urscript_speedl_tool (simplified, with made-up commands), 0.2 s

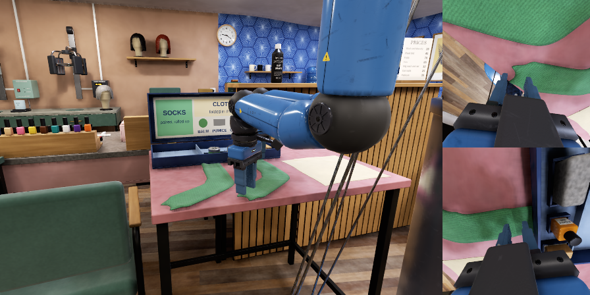R 150 274 958, 1 100 0, -31 0 95, 26. L 68 274 645, 5 100 5, 62 -7 78, 38. Base. Camera 309, 0 25 97, 100 0 0

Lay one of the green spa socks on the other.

right: speedl(in_tool([-0.005, 0.001, 0.072, 0.00, 0.00, 0.00]), a=5)
right: rq_move(185)
left: speedl(in_tool([0.002, -0.005, 0.069, 0.00, 0.00, 0.00]), a=5)
left: rq_move(153)
set_base([0.000, 0.000, 0.00])
